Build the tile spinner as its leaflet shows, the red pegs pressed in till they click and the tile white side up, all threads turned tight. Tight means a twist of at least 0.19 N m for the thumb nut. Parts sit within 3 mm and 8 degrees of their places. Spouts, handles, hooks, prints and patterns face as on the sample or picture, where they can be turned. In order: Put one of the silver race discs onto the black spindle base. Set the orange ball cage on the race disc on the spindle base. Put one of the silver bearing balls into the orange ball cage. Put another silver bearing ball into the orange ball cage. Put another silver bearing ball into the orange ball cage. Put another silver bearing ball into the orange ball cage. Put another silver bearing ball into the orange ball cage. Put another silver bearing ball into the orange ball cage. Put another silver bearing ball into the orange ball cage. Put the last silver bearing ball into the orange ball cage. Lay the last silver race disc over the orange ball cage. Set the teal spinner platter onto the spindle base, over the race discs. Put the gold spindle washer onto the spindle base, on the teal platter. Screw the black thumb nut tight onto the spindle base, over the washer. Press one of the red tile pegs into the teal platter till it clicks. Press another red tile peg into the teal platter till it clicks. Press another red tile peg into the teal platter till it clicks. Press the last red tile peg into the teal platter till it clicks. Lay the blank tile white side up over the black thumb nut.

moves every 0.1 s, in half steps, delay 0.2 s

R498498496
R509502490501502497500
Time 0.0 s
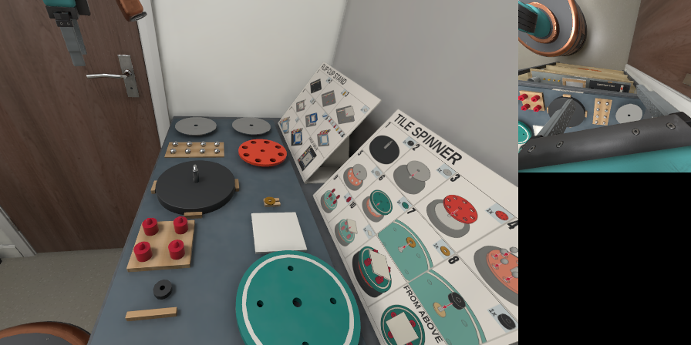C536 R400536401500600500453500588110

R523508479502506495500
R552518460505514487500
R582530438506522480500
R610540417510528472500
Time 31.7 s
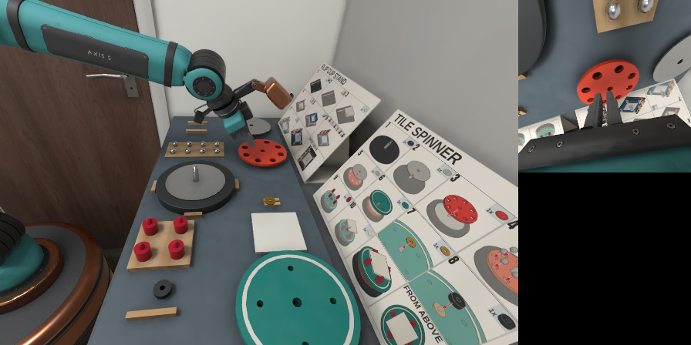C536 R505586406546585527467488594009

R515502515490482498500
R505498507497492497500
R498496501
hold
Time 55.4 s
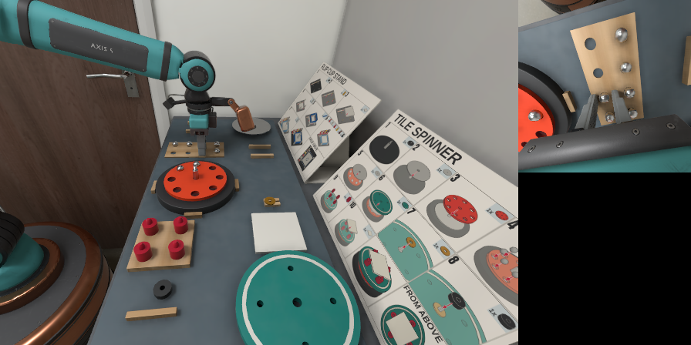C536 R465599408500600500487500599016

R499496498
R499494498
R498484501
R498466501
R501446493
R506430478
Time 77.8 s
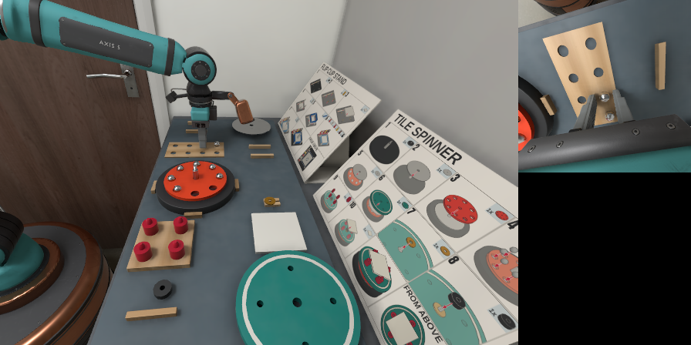C536 R463598419500600500487500599030

hold
R499498498500500500480
hold
hold
hold
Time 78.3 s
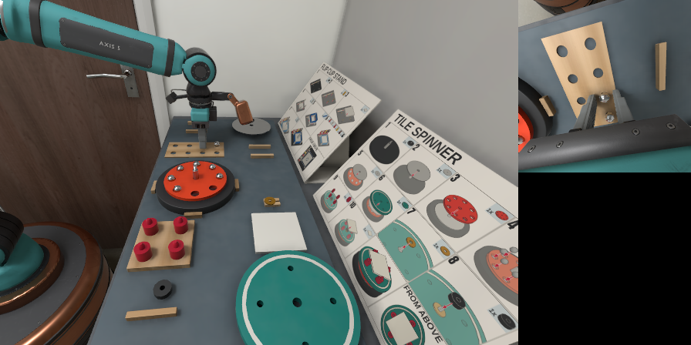C536 R463599419500600500487500599017

hold
R498496501
R498490501
R498472501
R497450499
R499428498
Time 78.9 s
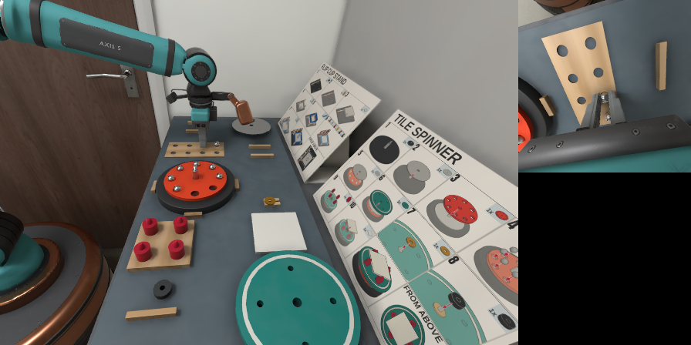C536 R463598419500600500487500599016

R499416492
R502418469
R506428439
R510450398
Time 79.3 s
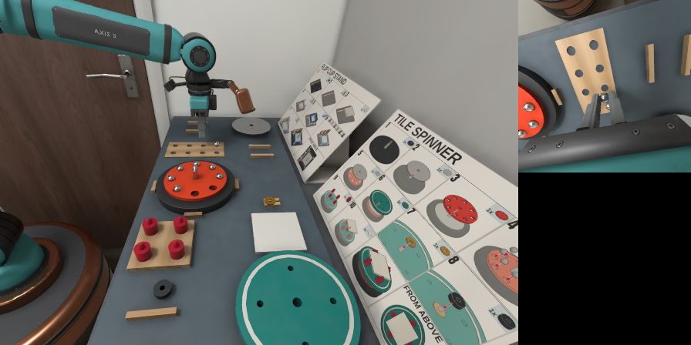C536 R464586418500600500487500599016

R515472369
R517488349
R518496342
R519498339
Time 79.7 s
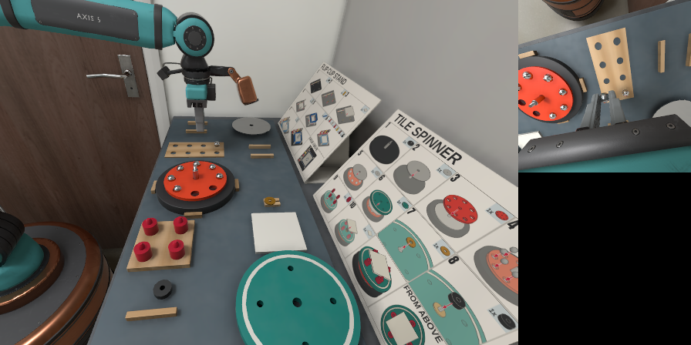C536 R466578400500600501487499599016

R518500342
R517504349
R515510365
R512524397
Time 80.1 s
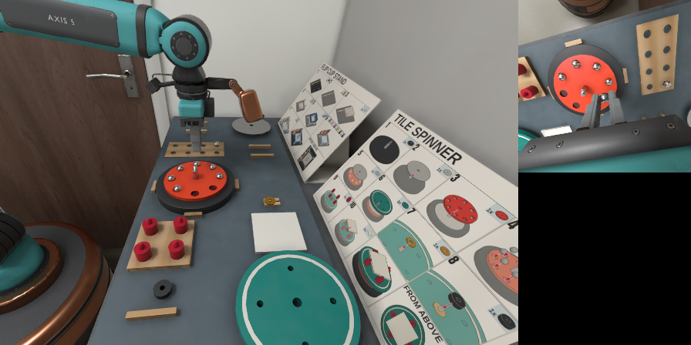C536 R469578372500600501487499599016

R506538430
R502550464
R500552485
R499544498
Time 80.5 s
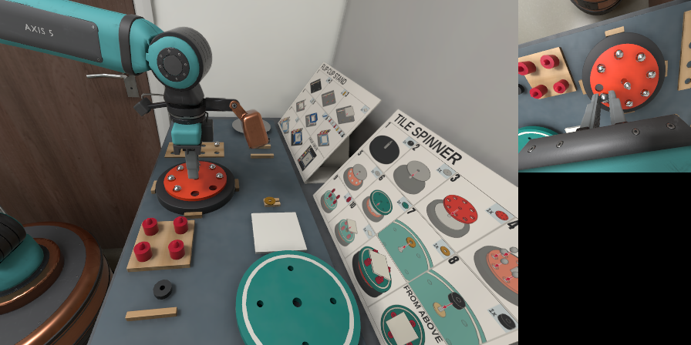C536 R471583354500600500487500599016

R498534501
R496520502
R498512501
hold
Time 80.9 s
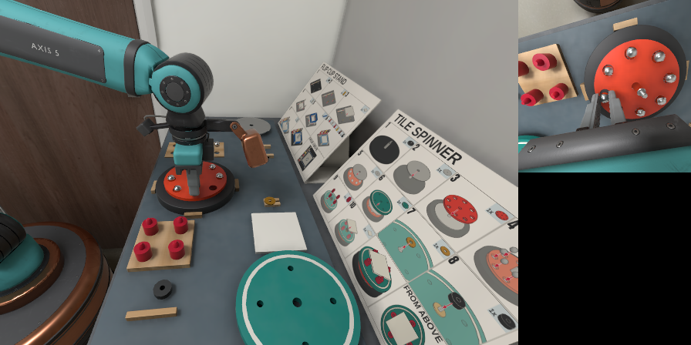C536 R471591353499600500487500599016

R498500501
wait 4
R496498502
hold
hold
R496496502500500500514
hold
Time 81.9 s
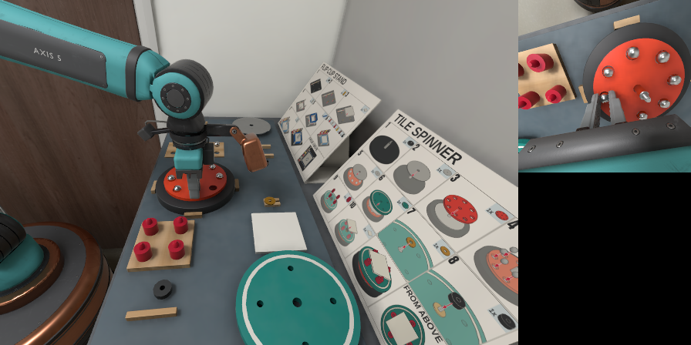C536 R471592353500600500487500599016

hold
hold
R498496501
R498490501
R497478503
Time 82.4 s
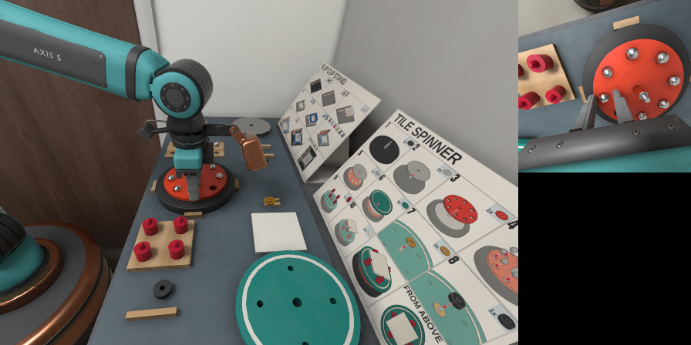C536 R471592354500600500487500599030

R497462508
R498446525
R500432550
R501434587
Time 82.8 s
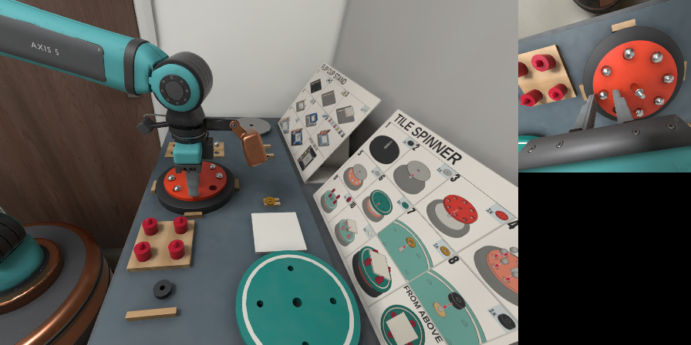C536 R471587355500600500487500599030

R503442621
R502466645
R504488660
R503512662
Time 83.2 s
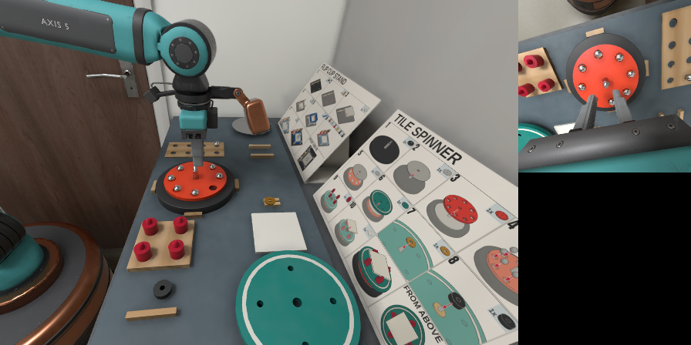C536 R472577374500600500487500599030

R504532660
R503552652
R503564636
R501568613
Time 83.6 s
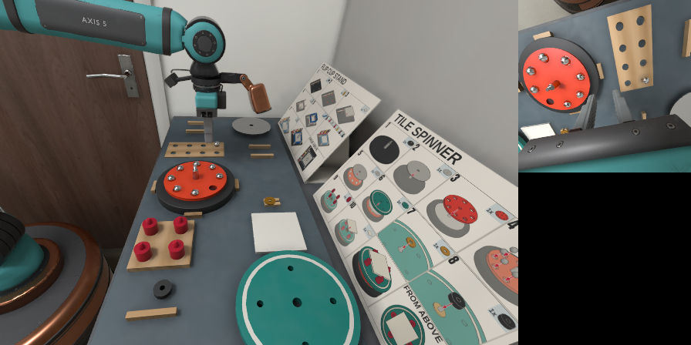C536 R473581401500600499487501599030

R500566585
R501556556
R498546531
R500534515
